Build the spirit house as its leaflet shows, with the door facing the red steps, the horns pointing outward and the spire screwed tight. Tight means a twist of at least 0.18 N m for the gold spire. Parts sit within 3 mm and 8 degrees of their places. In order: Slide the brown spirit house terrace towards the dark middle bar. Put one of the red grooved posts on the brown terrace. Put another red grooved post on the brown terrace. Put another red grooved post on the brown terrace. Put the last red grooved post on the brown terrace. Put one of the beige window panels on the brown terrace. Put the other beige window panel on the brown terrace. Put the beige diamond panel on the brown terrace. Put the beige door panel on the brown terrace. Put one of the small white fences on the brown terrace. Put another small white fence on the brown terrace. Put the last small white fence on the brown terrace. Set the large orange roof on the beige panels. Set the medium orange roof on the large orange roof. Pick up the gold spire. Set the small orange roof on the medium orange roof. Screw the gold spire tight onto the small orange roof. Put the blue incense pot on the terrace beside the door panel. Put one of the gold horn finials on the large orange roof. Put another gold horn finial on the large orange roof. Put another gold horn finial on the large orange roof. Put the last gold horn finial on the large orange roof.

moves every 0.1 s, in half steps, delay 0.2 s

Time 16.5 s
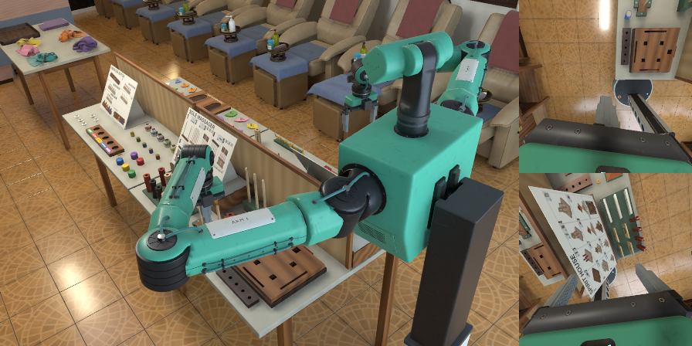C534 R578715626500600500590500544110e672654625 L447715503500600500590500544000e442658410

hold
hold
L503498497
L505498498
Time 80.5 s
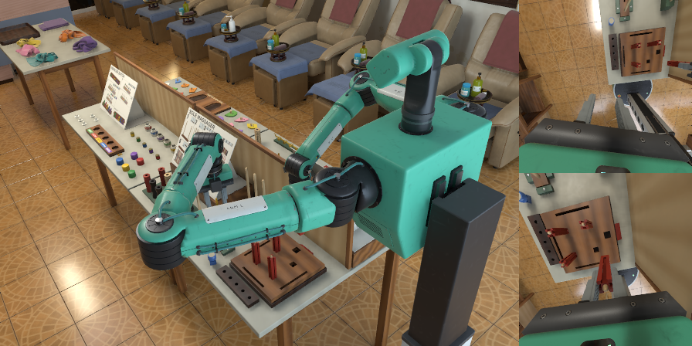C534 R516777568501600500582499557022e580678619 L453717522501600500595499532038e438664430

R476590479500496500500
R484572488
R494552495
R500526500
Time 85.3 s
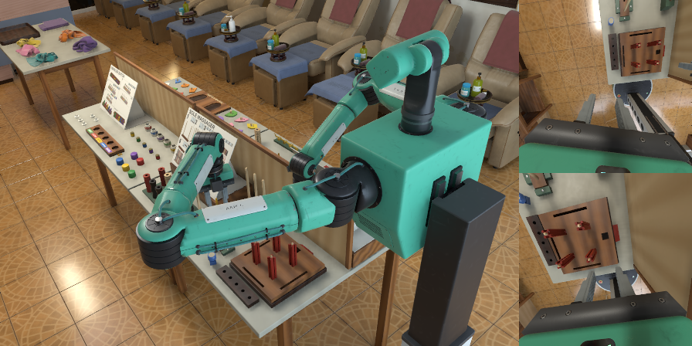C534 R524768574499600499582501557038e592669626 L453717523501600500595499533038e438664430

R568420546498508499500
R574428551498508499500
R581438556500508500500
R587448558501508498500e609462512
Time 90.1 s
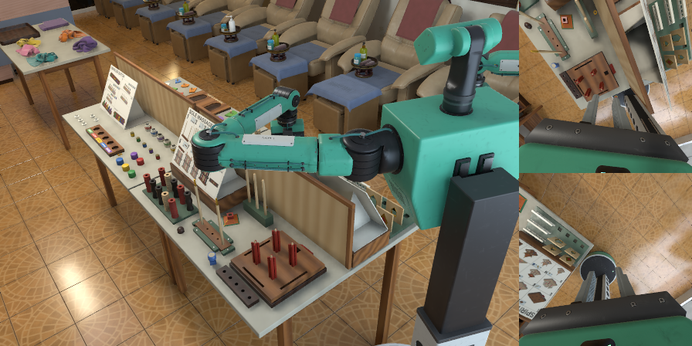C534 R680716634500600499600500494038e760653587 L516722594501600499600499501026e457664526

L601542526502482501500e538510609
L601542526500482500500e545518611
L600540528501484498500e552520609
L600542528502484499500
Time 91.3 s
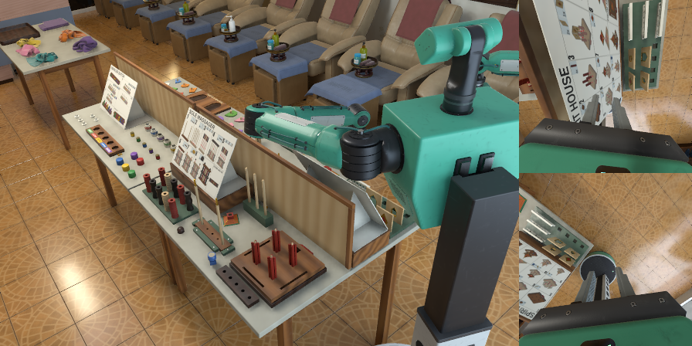C534 R680717634500600499600500494038e760653587 L578754614500600499593500537026e494682584

L577576522502488499500e578552535
L575576522502488501500e585550532
L575576522502486501500
L574576524502486499500
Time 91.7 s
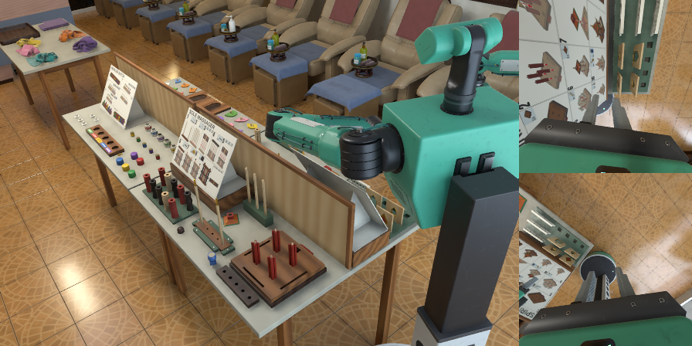C534 R680717634500600499600500494038e760653587 L596770619500600499589500546026e512693593

L574576524502488499500
L573578523502488501500
L565582519500488500500e589554500
L552586516501490498500e578548496
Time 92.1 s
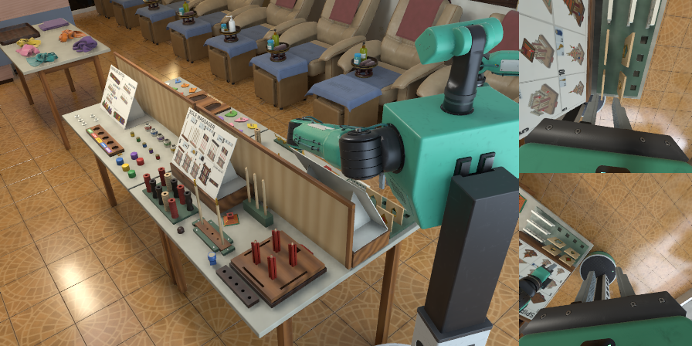C534 R680717634500600499600500494038e760652587 L615789625500600500583500555026e531705596

L529572510502494499500
L509552504
L498526501
L497508497
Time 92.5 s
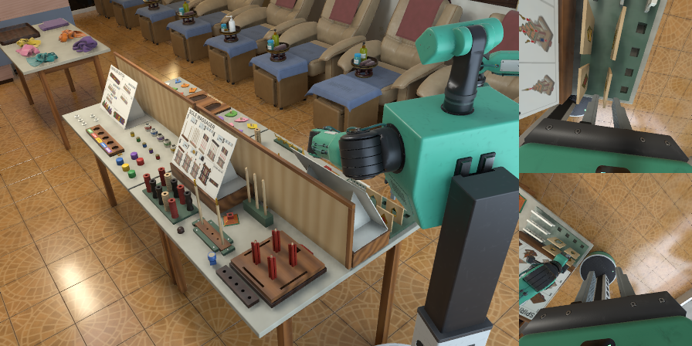C534 R681717634500600499600500494038e760653587 L623804628500600500580500560026e543714594

hold
hold
L498498499
hold
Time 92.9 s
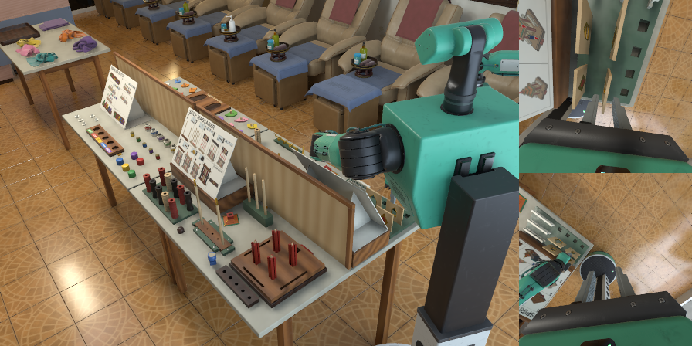C534 R680717634500600499600500494038e760653587 L623806628500600500580500559026e543715594

L498506499
L498520499
L501534498502502501500
L499542498
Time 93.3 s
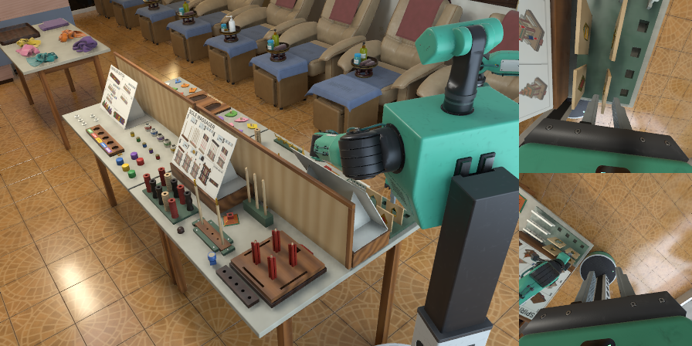C534 R680717634500600499600500494038e760653587 L623807628500600500580500559026e544716593

L499544498
L499538498
L499524496
L499510498
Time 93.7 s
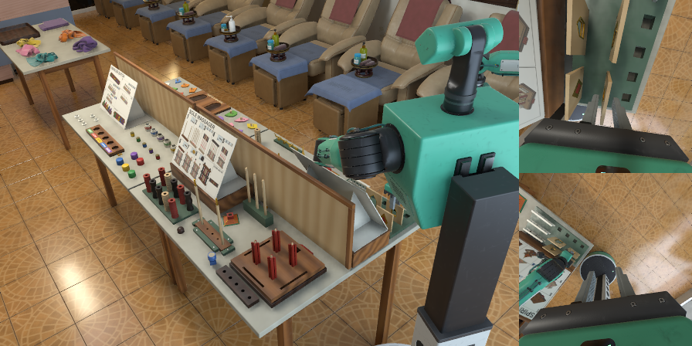C534 R680717634500600499600500494038e760653587 L623816628500600501581500559026e547721591

hold
hold
L499496498500500500474
hold
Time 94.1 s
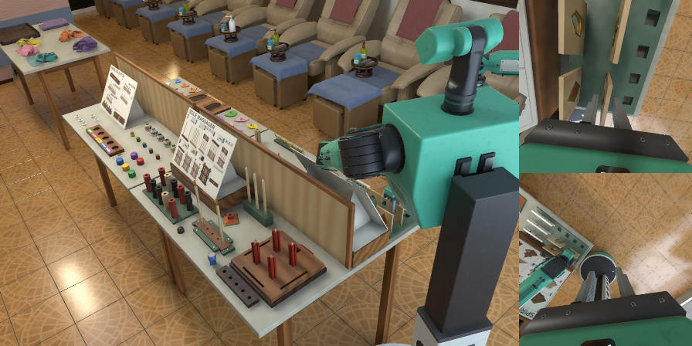C534 R680717634500600499600500494038e760653587 L623818628500600501581500559026e548722590

L499498498
Le505494503
hold
hold
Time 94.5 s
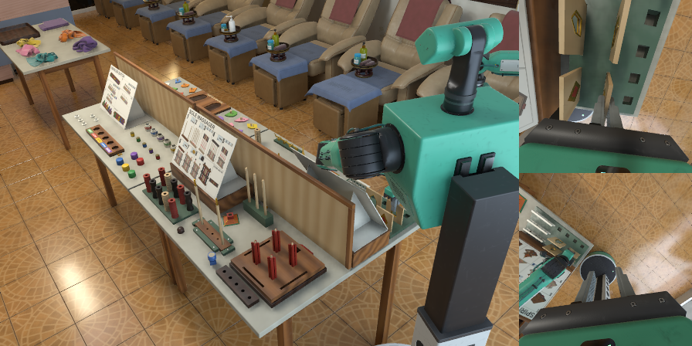C534 R680717634500600499600500494038e760653587 L623818628500600501581500559006e548721590

R482514499500496500488 L499474498
R461532500500492500500 L497448497
R439550503500488500500 L490418497
R424564505500484500500 L483402495e459448522
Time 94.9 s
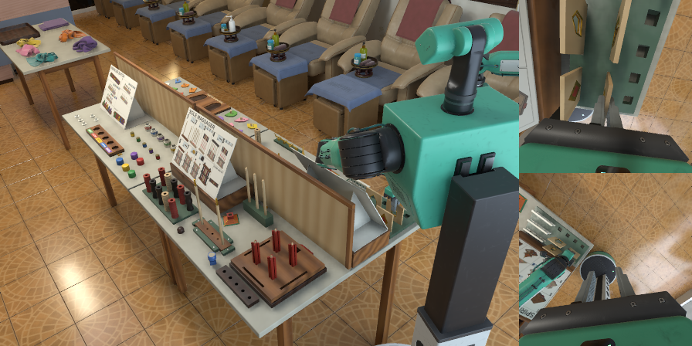C534 R677720634500600499600500497026e758652591 L623813628500600501581500559006e545718592

R418570505502482501500 L467396491500504500500e445440521
R418572505502482501500 L455398484498508499500e436442514
R418572503502482501500 L445402479498510499500e428446506
R418570503502482501500 L440404478498510499500e427442502
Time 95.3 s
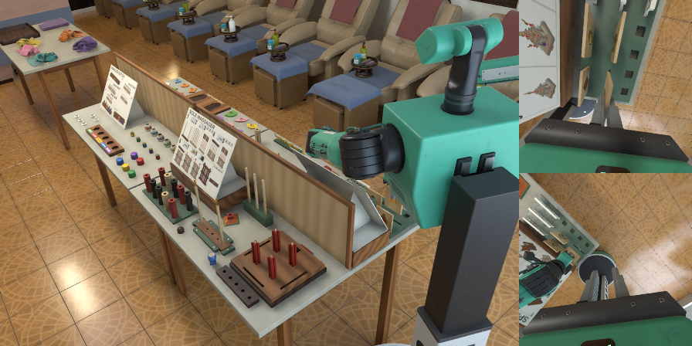C534 R663733636500600499600500508026e744652606 L618795627500600501582499557006e533707596

R418570503502480501500 L436408477499510502500
R418572505502480501500 L433410478499512502500
R418572505502482501500e411534555 L434412476498512499500
R418572505502482501500e406536550 L433410478498512499500e428442481
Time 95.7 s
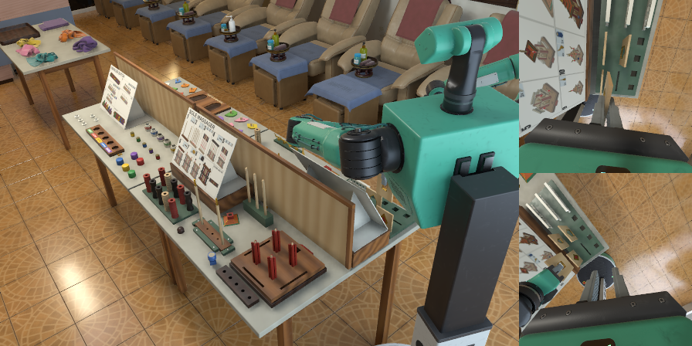C534 R646749637501600499598500522026e726657621 L605775623500600501586499551006e517695595

R418572505502482501500e406542544 L432410476499512502500e431440478
R418572505500482500500 L432410476499512502500e431442472
R418572503500482500500 L432412476498512499500e432446466
R418570505501482502500 L431410478498510499500e435444462
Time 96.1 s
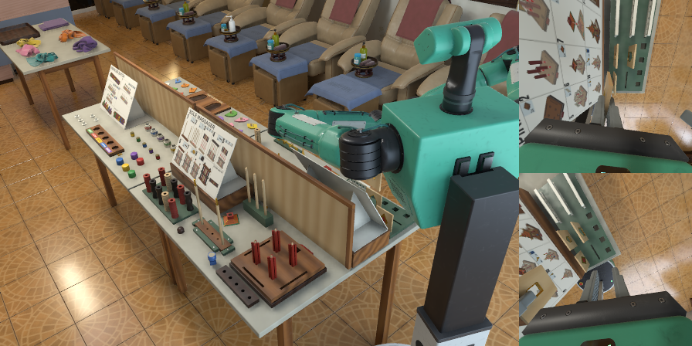C534 R628765638501600500594499534026e706665630 L591757618500600501590500543006e502682590

R420572506502482501500 L431410478500510500500e440444460
R420572506502482501500 L434412476499512502500
R420570506502482501500 L432412476498512501500
R424572507502482501500 L428418475498512499500
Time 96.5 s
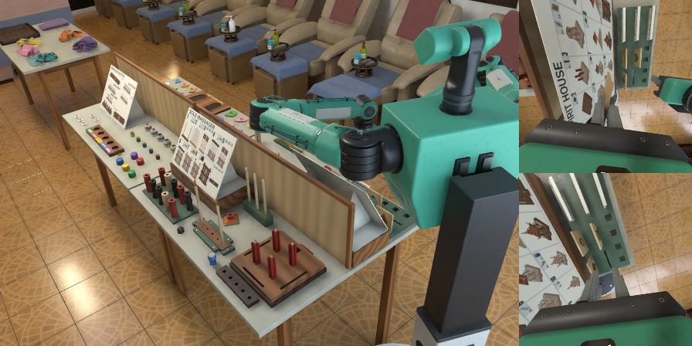C534 R609783640501600500588499548026e687677634 L575736613500600501594499534006e488671581

R433578505502484501500 L416440472500514500500
R446580502501486502500 L405464469500516500500
R468568502 L398478465498518501500e433492408
R489550501 L395482466499518502500e437492401
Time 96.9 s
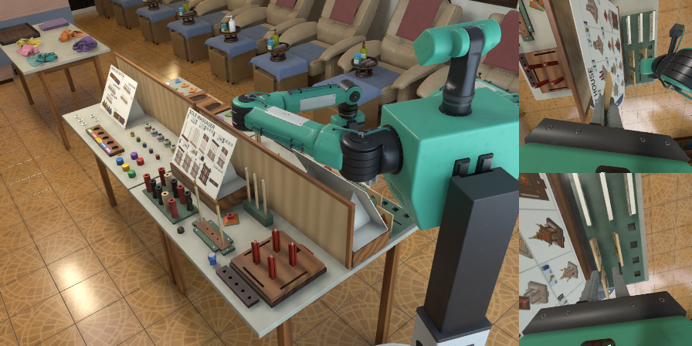C534 R595797641501600500582499557026e670691632 L560724609500600501597499526006e474665565

R502526501502500501500 L398484465499518502500e446494399
L399484465499518502500e453498397
L399482465500518500500e459504394
L399484467500518500500e466504394
